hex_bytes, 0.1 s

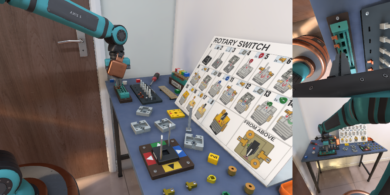R -134 279 800, 0 100 0, 95 0 31, 3. Camera 1119, 0 40 91, 100 0 0

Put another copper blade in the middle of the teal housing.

7FE7FD81F800800800FFF
